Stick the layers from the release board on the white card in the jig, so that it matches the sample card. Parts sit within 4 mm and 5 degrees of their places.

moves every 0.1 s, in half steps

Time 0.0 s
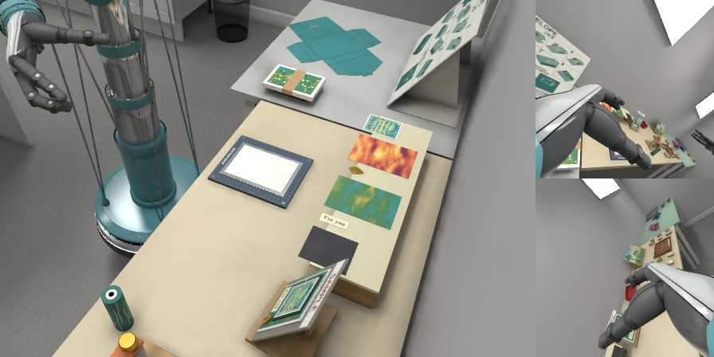C547 R443587383595511472470523407096t515488623i521606624m504606625e352578467 L504610540454503411411499546096t515512623i521394624m504394625e435599608

hold
R500504500 L500504500
R500512500e512526513 L500514500e499514496
R500526500e520548520 L500526500e499530494
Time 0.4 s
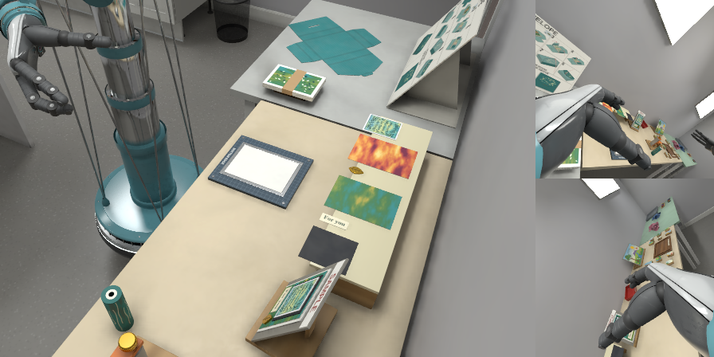C547 R443589383595511472470523407096t515488623i521606624m504606625e353580469 L504613540454503411411499546096t515512623i521394624m504394625e435600608

R500538500e520560520 L500538500e497542493
R500546500e520560520 L500546500e499546494
R500552500e522562521 L500554500e501546494
R500552500e519556516 L500552500e501546494
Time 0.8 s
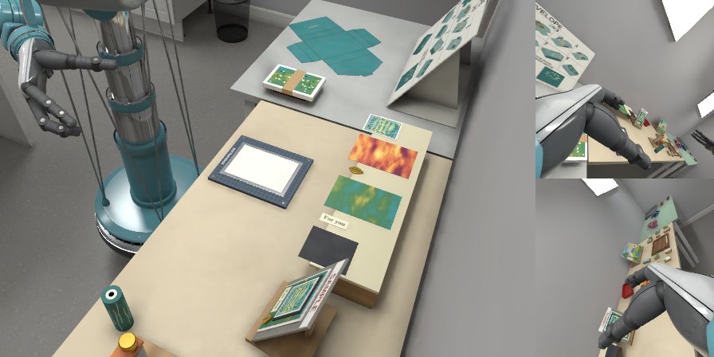C547 R443599383595511472470523407096t515488623i521606624m504606625e357593473 L504623540454503411411499546096t515512623i521394624m504394625e435609606

R500546500e514550511 L500546500e501544496
R500542500e511548508 L500544500e498544498
R500542500e511548508 L500542500e500544498
R500542500e509546506 L500540500e498544500
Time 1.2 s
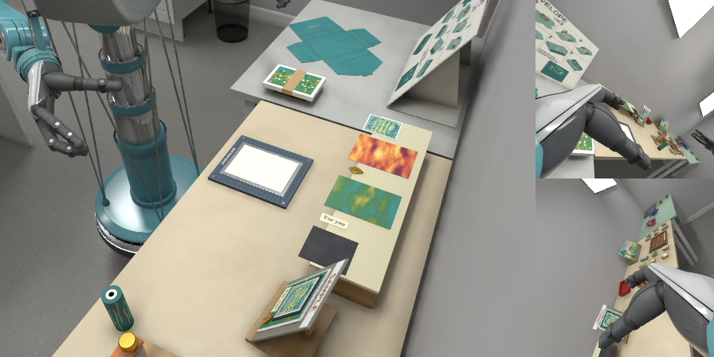C547 R443607383595511472470523407096t515488623i521606624m504606625e360603475 L504631540454503411411499546096t515512623i521394624m504394625e435619606

R500540500e509546506 L500540500e500544500
R500544500e511548508 L500544500e500544498
R500544500e511546508 L500544500e500544498
R500540500e509544506 L500540500e500544500
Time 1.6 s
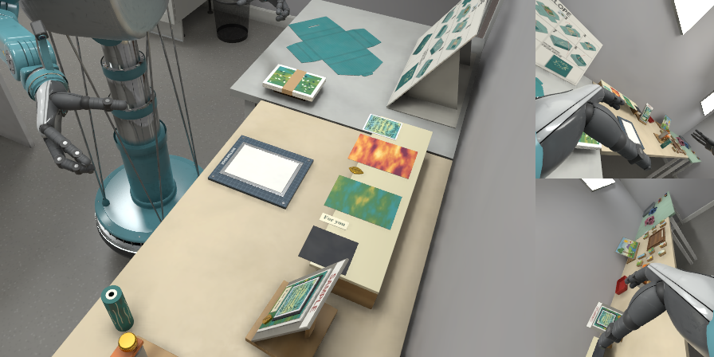C547 R443618383595511472470523407096t515488623i521606624m504606625e362613477 L504641540454503411411499546096t515512623i521394624m504394625e435628605

R500540500e511546506 L500540500e500544500
R500540500e513546509 L500540500e500544500
R500540500e513546509 L500540500e500544500
R500534500e513546507 L500534500e498544500
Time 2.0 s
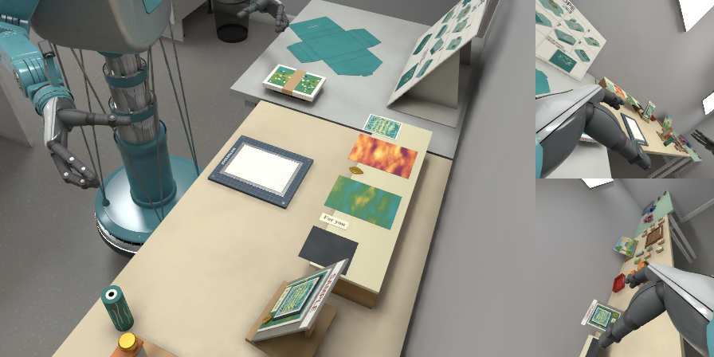C547 R443626383595511472470523407096t515488623i521606624m504606625e364622478 L504650540454503411411499546096t515512623i521394624m504394625e435637605

R500524500e513540507 L500524500e498538502
Re511524506 Le498520502
R500502500
hold
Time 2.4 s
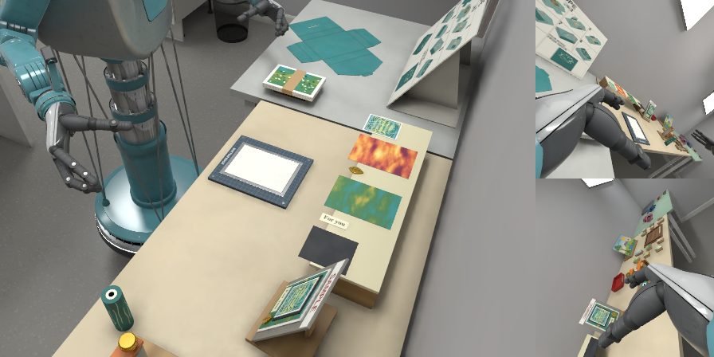C547 R443628383595511472470523407096t515488623i521606624m504606625e366628480 L504651540454503411411499546096t515512623i521394624m504394625e435642606

hold
R500502500
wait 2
Re487492493
Re478484487
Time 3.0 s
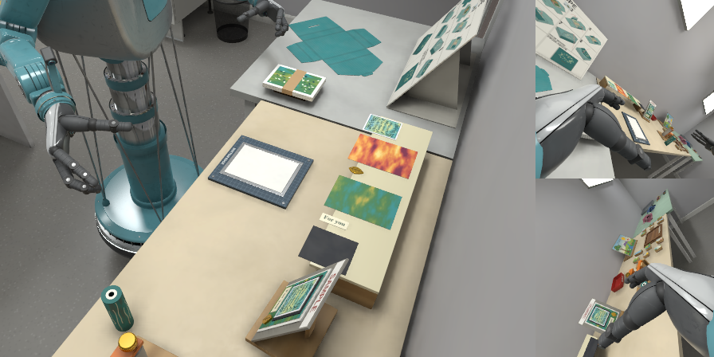C547 R443628383595511472470523407096t515488623i521606624m504606625e365627479 L504652540454503411411499546096t515512623i521394624m504394625e435642606

Re478482485
hold
hold
hold
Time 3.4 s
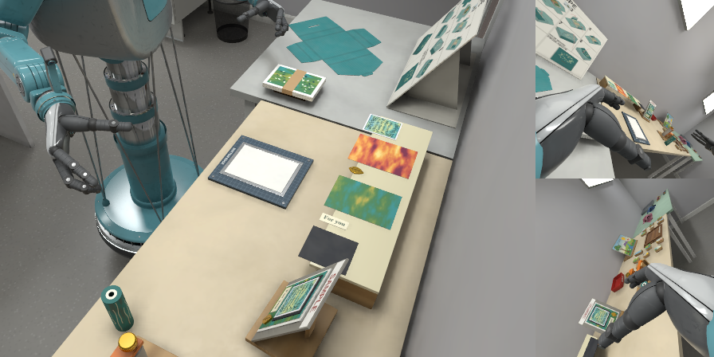C547 R443628383595511472470523407096t515488623i521606624m504606625e362625477 L504652540454503411411499546096t515512623i521394624m504394625e435642606

B501497500
B505487498
B510473497
B515460495
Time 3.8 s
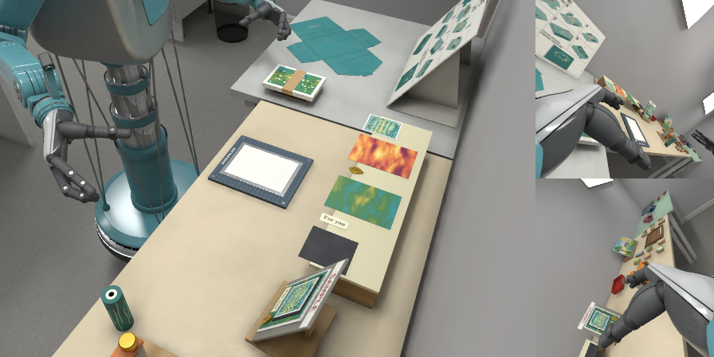C547 R444628375595511471470523407096t515488623i521606624m504606625e364625472 L506652532454503411411499546096t515512623i521394624m504394625e437642600

B518451494
B520446494
B520446494
B519449494
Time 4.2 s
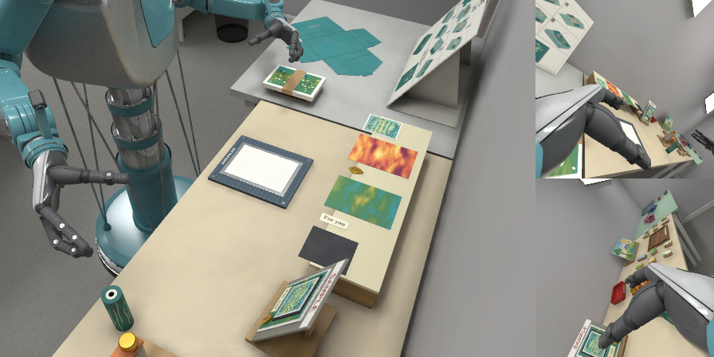C547 R449628350595511470468523408096t515488623i521606624m504606625e369625449 L513652505452503412412499548096t515512623i521394624m504394625e445642576

B516457495
B512467496
B507480498
hold
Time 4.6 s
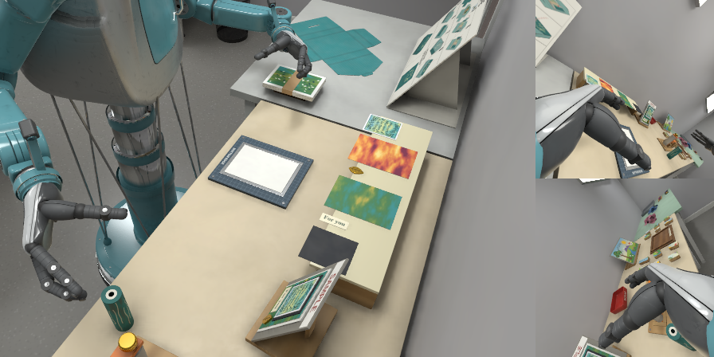C547 R451628336594511469467523408096t515488623i521606624m504606625e373625434 L517652491451503413413499549096t515512623i521394624m504394625e450642559

hold
B500500500
hold
Ri501500500
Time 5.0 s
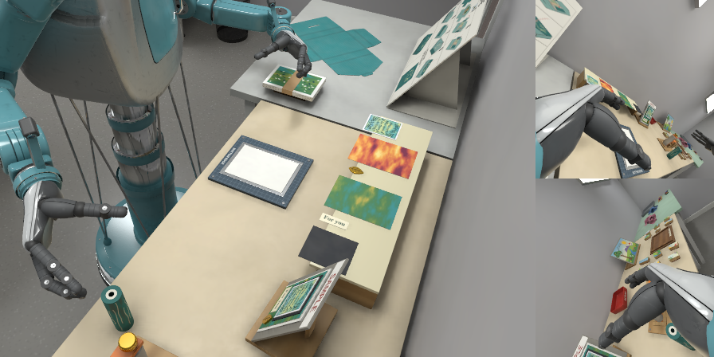C547 R450628336594511469467523408096t515488623i521606624m504606625e373625434 L517652491451503413413499549096t515512623i521394624m504394625e450642559

Ri502500500m501500500
Rm502500500
Rm502500500
hold
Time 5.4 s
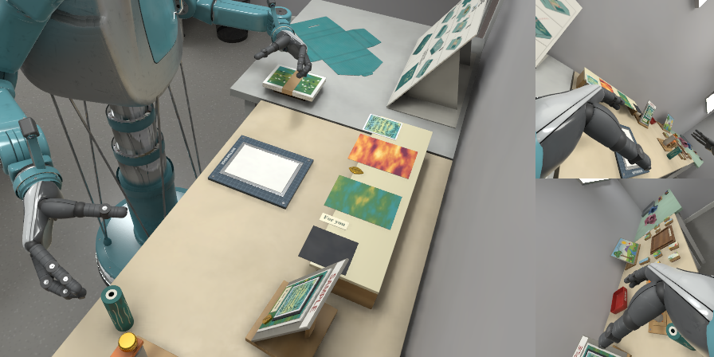C547 R450628336594511469467523408096t515488623i523606624m506606625e373625434 L517652492451503413413499549096t515512623i521394624m504394625e450642559

Ri501500500
hold
hold
Lt509495502i500496498m500499500
Lt540471500i501488494m500489498
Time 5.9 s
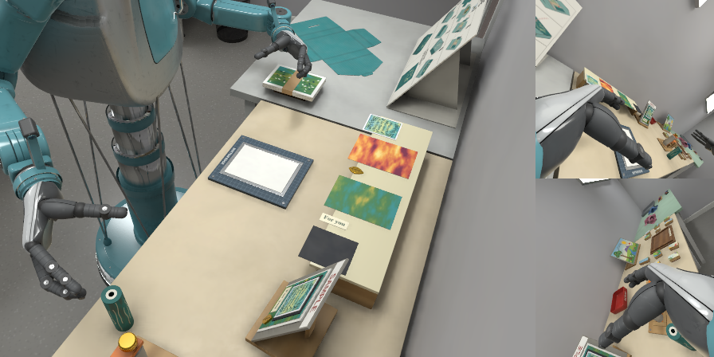C547 R450628336594511469467523408096t515488623i524605624m506606625e373625434 L517652492451503413413499549096t520510624i521394624m504393625e450642559

Lt559440485i504472483m500473493
Lt548415465i505464474m500465486
Lt507411452i505471476m500470483
Lt483438464i502486486
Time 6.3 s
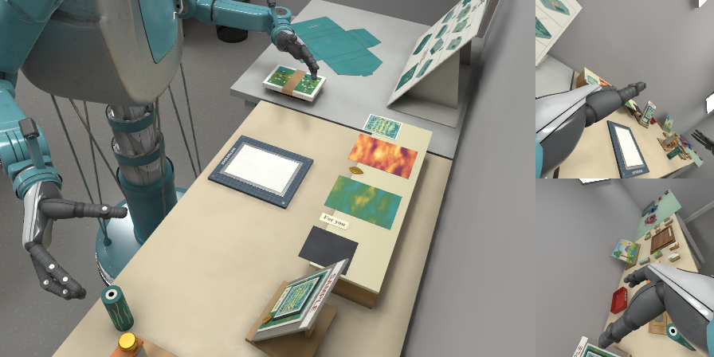C547 R450628336594511469467523408096t515488623i524605624m506606625e373625434 L517652492451503413413499549043t575416586i526360601m504356610e450642559

Lt483471482i501496495m500491492
Lt489492497i498504504m500499499
Lt495507506i493527520m500523514
Lt490522512i490559527m500577513
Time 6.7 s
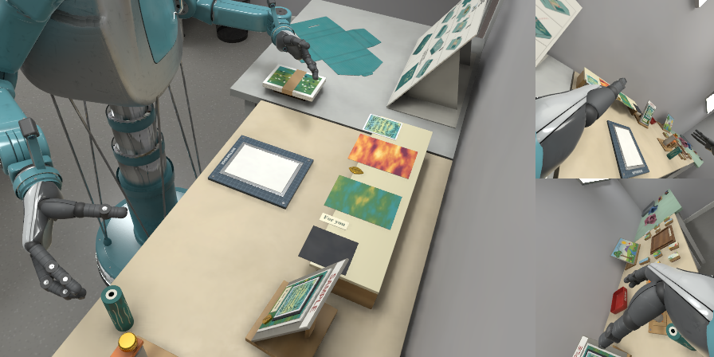C547 R450628336594511469467523408096t515488623i524605624m506606625e373625434 L517652492451503413413499549017t558403581i522375614m504365616e450642559

Lt481536510i493574519m502599477
Lt470545499i498565505m502576457
Lt473536494m502532459
Lt481523496m501506483
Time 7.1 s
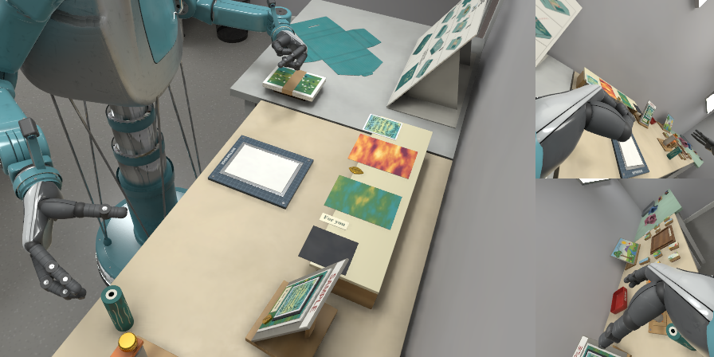C547 R450628336594511469467523408096t515488623i524605624m506606625e373625434 L517652492451503413413499549000t529449584i517447626m506456580e450642559

Lt491508496i500506498m501502493
Rt500501500i500497501m500499500 Lt496502498i500505499m500500495
R507502506500496502500t500506501i500490501m500493500 L501500494501502496500t498502498i500502500m500500496
R518504512497492505500t500511501i500485501m500488500e484486487 L505502487502504488500i500502500e516496501
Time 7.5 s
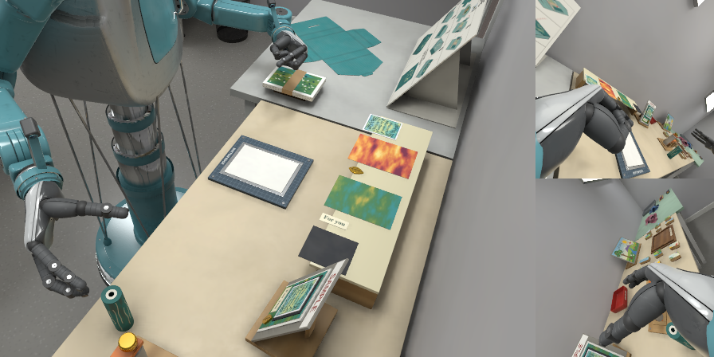C547 R451628337595512470468522408094t515492624i524598626m506602625e373625433 L517652491450505413413500550000t522455581i517452625m506457574e450642559

R536510524494482511500t500515501i500488500m500488500e471474472 L508506469507508475500t499502499i500501500e532492502
R556516538489472516500t500513500i500490500m500488500e470472459 L514510454512514464500e547488497
R570520549486464520500t500512500i500489500m500488500 L516514444516518452500e559486492
R581522555485460523500t500513500i500488500m500488500 L517516438517518446500e560482486
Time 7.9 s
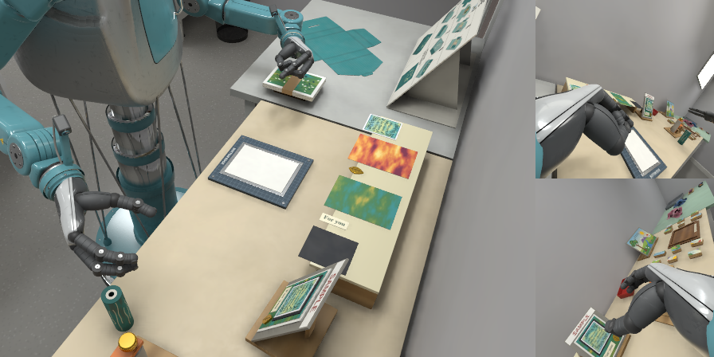C547 R464632346597522489486511402062t515508624i524583626m506587625e368620426 L519655481446527420422520559000t521456580i517452624m506457574e459640558

R584522560483456525500t500513500i500489500m500488500 L515516436518520444500e560478484
R581520564479456524500t500511500i500488500m500488500 L515516436518520442500e554480474
R578520567474454525500t500510500i500487500m500488500 L514518440518520442500e546482466
R578516569470452525500t500509500i500487500m500488500 L512520443518520442500
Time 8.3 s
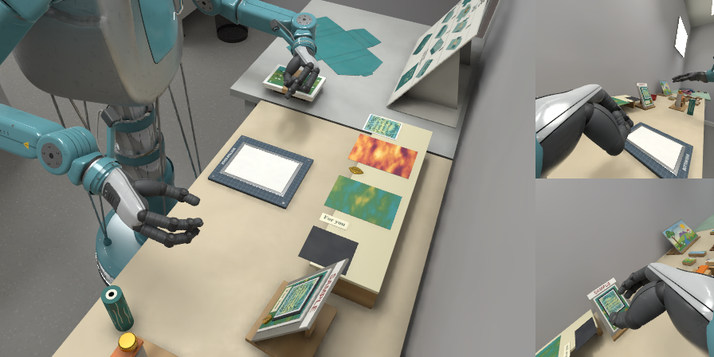C547 R481637361590540515518494402034t515521624i524568626m506572625e367617411 L523660468453558433445539573000t521456580i517452625m506457574e471636553

R573514570467450522500t500509500i500494500m500488500 L509520445518520442500
R570510569463450519500t500510500i500495500m500495500 L509522445518520442500
R564508568461452519500t500504500m500495500 L508522449518520442500
R558508567460452516500t500504500 L506524452518520444500
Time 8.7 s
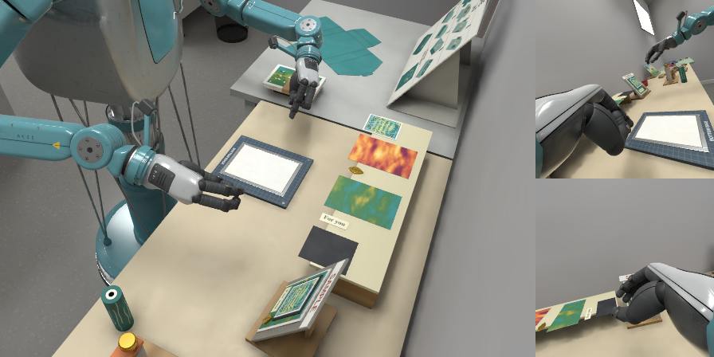C547 R495640377575558531553475419017t515530625i524562626m506563626e373614392 L525666458474581448475546585000t521456580i517452625m506457574e477632545

R552506566458454514500t500503499i499497499m500496499 L505524456515518446500
R548506563456454514500t500502500i500500499m500499500 L504524460514518450500
R543506560455454511500 L504518470512514462500
R537506557455456509500i500501500 L502512482507508475500
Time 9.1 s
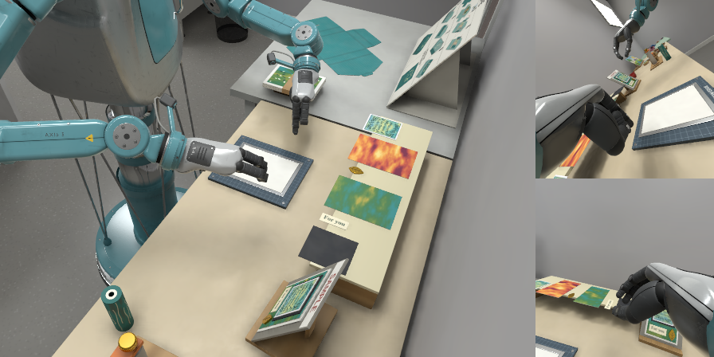C547 R504642390558575531578459452014t515532624i524561625m506561625e384608375 L527671451496591458500542591000t521456580i517452625m506457574e479630540

R533506556453458509500 L502504490503504486500
R530506555452458506500
R528508551452458506500 L500500500
R525510546452458504500
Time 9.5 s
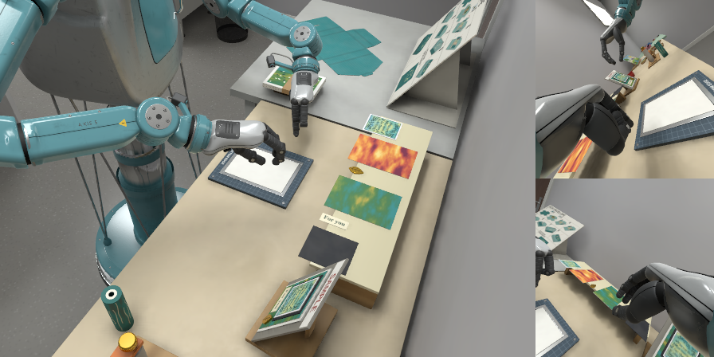C547 R510644401547587518588454494014t515532625i523561625m506561626e400601363 L527671450499591459503541591000t521456580i517452625m506457574e479630539

R524508544452458504500
R520510541452460504500
R517510536450462504500
R516512534449460502500
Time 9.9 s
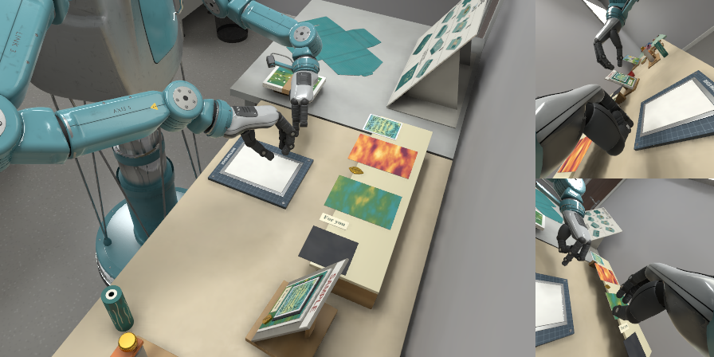C547 R514647408542591498585461535014t515532625i523561625m506561626e417594356 L527671450499591459503541591000t521456580i517452625m506457574e479630539

R514512533449460502500
R512512531451460502500
R511512527451460502500
R512512523449462500500
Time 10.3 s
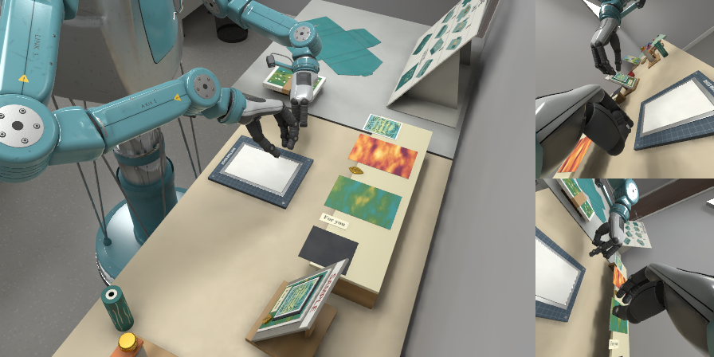C547 R516649413544587479573479565014t515532625i523561625m506561626e427597357 L527671450499591459503541591000t521456580i517452625m506457574e479630539

R510514520449462500500
R509514518449462502500
R509514516448462504500
R510514512448462504500
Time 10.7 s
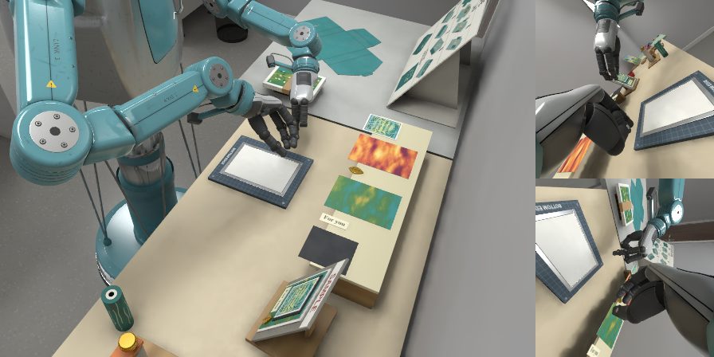C547 R519652416553575459548513587014t515532625i523561625m506561626e436602360 L527671450499591459503541591000t521456580i517452625m506457574e479630539

R509514508448462504500
R507514506448462504500
R507512504446464503500
R508514502446464503500
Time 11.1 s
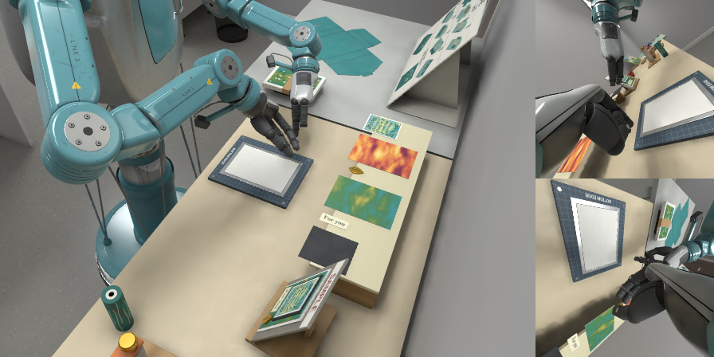C547 R521654417564558449524548585014t515532625i523561625m506561626e444605363 L527671450499591459503541591000t521456580i517452625m506457574e479630539

R507514497448464506500
R507512495447464508500
R507512493447464510500
R508512491447466510500
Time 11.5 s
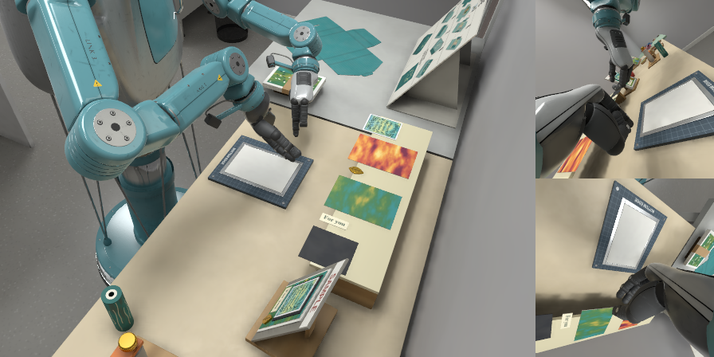C547 R523656416575542449500578563014t515532625i523561625m506561626e451606367 L527671450499591459503541591000t521456580i517452625m506457574e479630539

R506510489447466512500
R507510487447468512500
R507508487451468512500
R505508487455472511500
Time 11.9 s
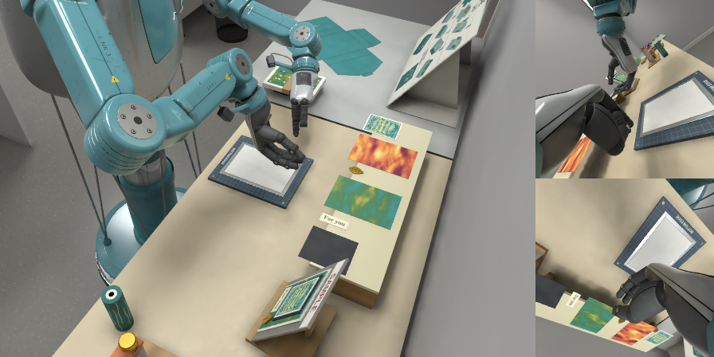C547 R525658413584530455482594528014t515532625i523561625m506561626e457606370 L527671450499591459503541591000t521456580i517452625m506457574e479630539

R504506491463478509500
R503504495476486505500
R501502496487492502500
hold
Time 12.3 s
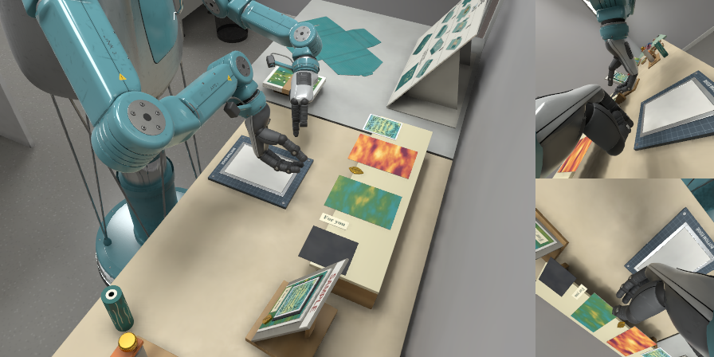C547 R525659412587526458477597511014t515532625i523561625m506561626e459606372 L527671450499591459503541591000t521456580i517452625m506457574e479630539

hold
hold
hold
R507508497498500498500
R515518495497500493500
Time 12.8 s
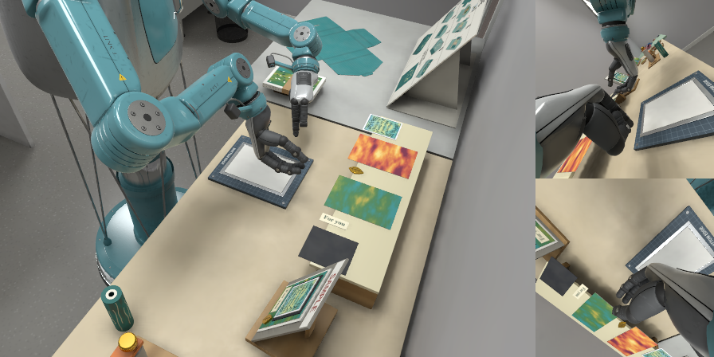C547 R526659411588524458478597510014t515532625i523561625m506561626e459607372 L527671450499591459503541591000t521456580i517452625m506457574e479630539

R529532490493500486500
R542544486490500480500
R548550483491500476500
R551550482490500478500
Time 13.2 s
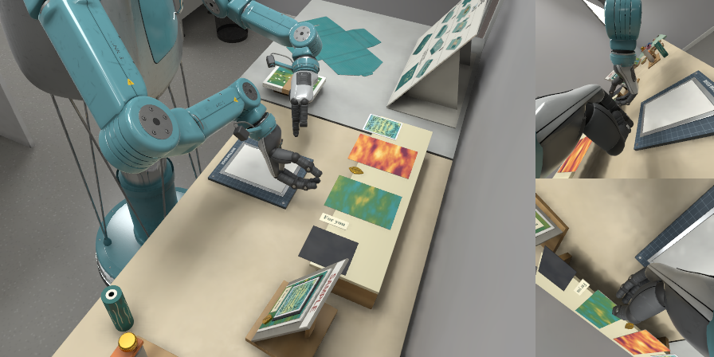C547 R535668408590508456493600503014t515532625i523561625m506561626e460611376 L527671450499591459503541591000t521456580i517452625m506457574e479630539

R545538481491498482500
R540522484496498489500
R531510486499500496500
R525502489
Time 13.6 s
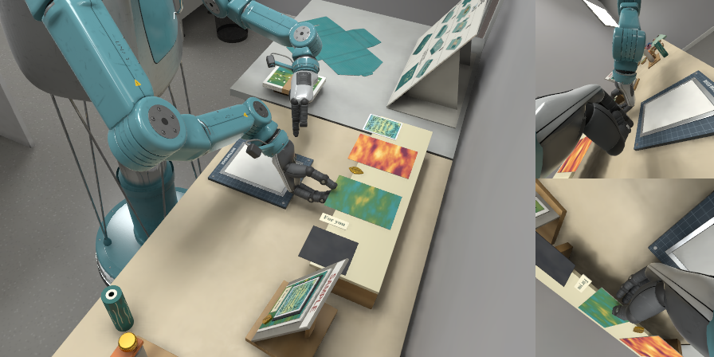C547 R543672405590500456500600500014t515532625i523561625m506561626e462614380 L527671450499591459503541591000t521456580i517452625m506457574e479630539

R513500495
R504500499
hold
Rt500504500i500498501m500497500
Rt500506500i500496501m500495500
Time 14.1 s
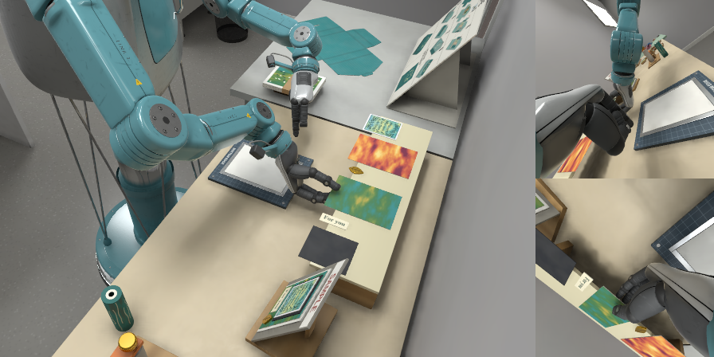C547 R544672404590500457500600500012t515534625i524561626m506560626e462614380 L527671450499591459503541591000t521456580i517452625m506457574e479630539

Ri500495500m500494500
Rt500505500i500493500m500494500
Rt500505500i500493500m500494500
Rt500505500i500494500m500495500
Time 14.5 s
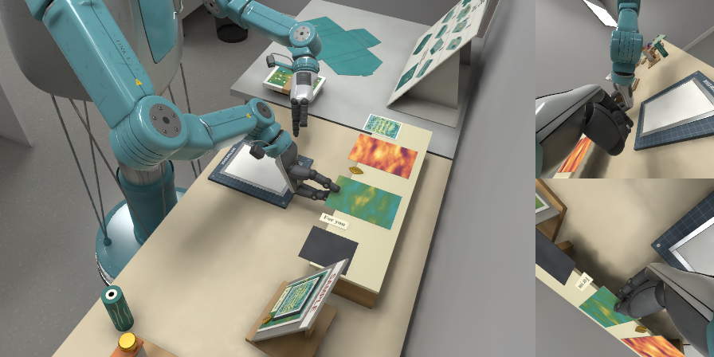C547 R544672404590500457500600500000t515539625i524554627m506553626e462614380 L527671450499591459503541591000t521456580i517452625m506457574e479630539

Rt500503499i500498499m500499499
Rt500507497i499498498m500498498
Rt501508496i499498498m500497497
Rt501511496i500497498m500494498
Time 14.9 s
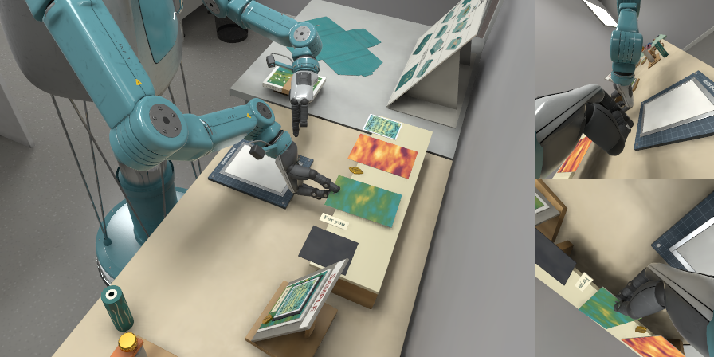C547 R544672404590500457500600500000t515539624i523551626m506552625e462614380 L527671450499591459503541591000t521456580i517452625m506457574e479630539

hold
Rt501511497m500496499
R500494500
R498484502
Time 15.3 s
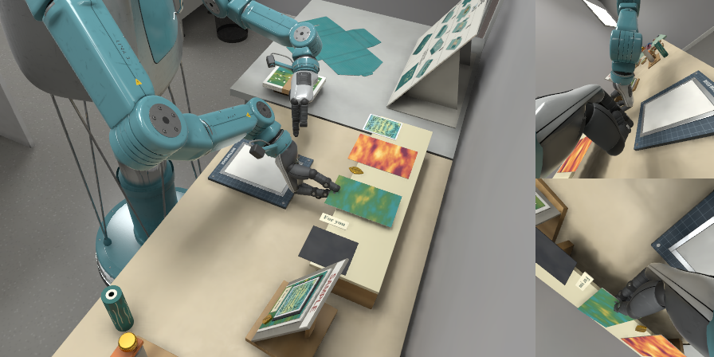C547 R544671404590500457500600500000t515539625i524550625m507551626e462614380 L527671450499591459503541591000t521456580i517452625m506457574e479630539

R483474511
R464472525502500502500e496490489
R443478539501500504500
R428486551503500505500
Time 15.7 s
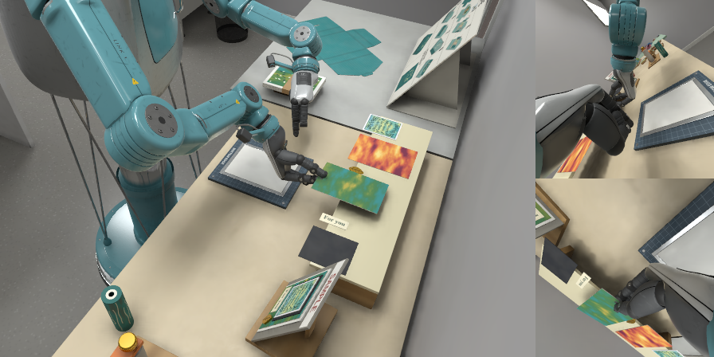C547 R535666411590503457497600501000t515539625i524550625m507552626e461612378 L527671450499591459503541591000t521456580i517452625m506457574e479630539

R419496559503500507500
R416498562503500507500
R415502564504500509500
R418506563505502513500
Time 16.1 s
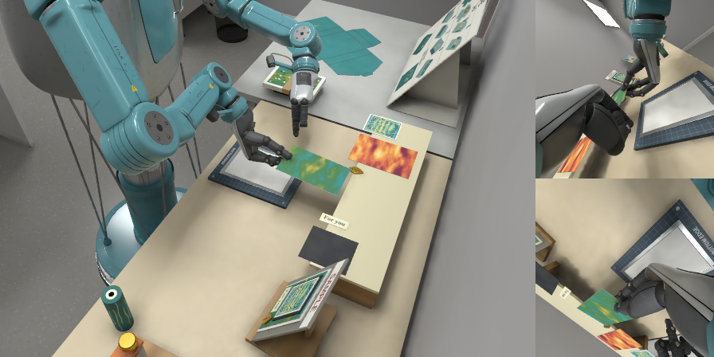C547 R517666424590510457491599504000t515539625i524550625m507552626e458618381 L527671450499591459503541591000t521456580i517452625m506457574e479630539

R420512563509502518500
R422518564510500520500
R426522560512500523500
R434522554511500525500t502512497i499500500m499495498
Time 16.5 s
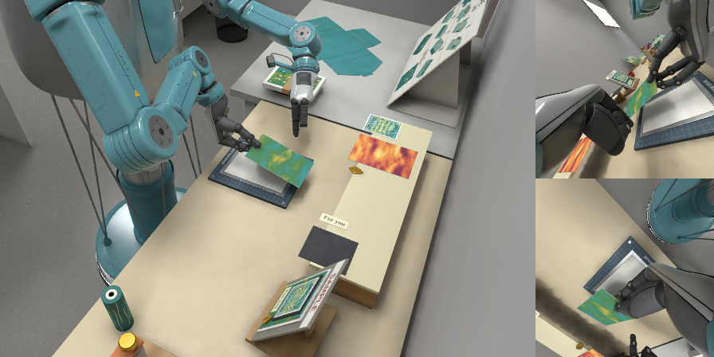C547 R501671437587527459475596512000t515539625i524550625m507552626e456624387 L527671450499591459503541591000t521456580i517452625m506457574e479630539

R446518542508502520500e499520526 L502506502
R465514530505500513500 L502514502
R482508517505500507500i500498499m499495497 L503518505
R493504507 L503520505502500500500
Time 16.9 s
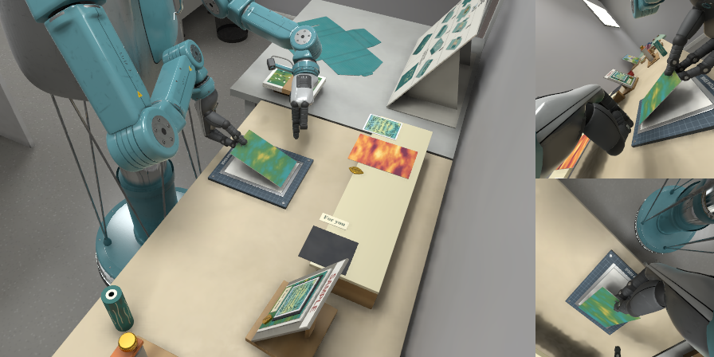C547 R494674442584537460467593516000t515540625i524551626m506552626e456628392 L528674451499591459503541591000t521456580i517452625m506457574e479630538

R498500502 L503516505
L502508502
hold
hold
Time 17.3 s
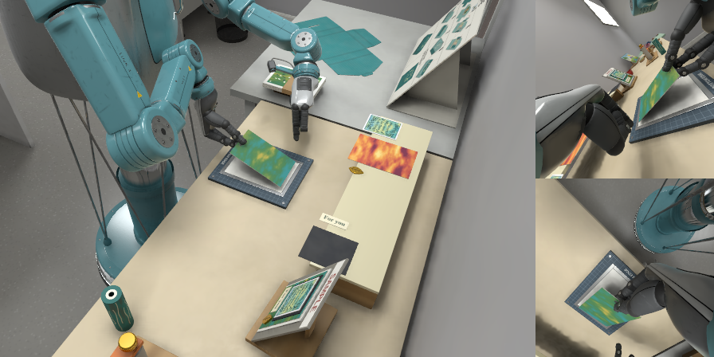C547 R494674442584537460467593516000t515539625i524551626m506552626e456628392 L528675451499591460503540591000t521456580i517452625m506457574e479630538

L494502489
L489502473
R500504498502502498500 L479504451e504494478
R500510498503502496500 L473508433e510486471
